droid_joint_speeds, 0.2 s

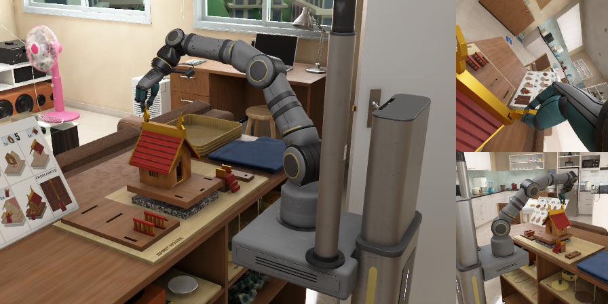R joints 29 35 30 56 25 78 -91, 574 14 288, 22 4 -98, 18 98 8, 0, tips 12 30 104, 15 45 106, 5 37 55. Torso joints 539. Base. Camera -419 1183 728, 48 -80 -36, -86 -52 0

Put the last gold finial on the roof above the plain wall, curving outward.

[0.03, -0.01, 0.01, 0.10, 0.01, -0.07, -0.05, 1.00, 0.000, 0.000, 0.000, 0.000, 0.000, 0.000, 0.000, 0.000, 0.000, 0.000, 0.000, 0.000, 0.00]
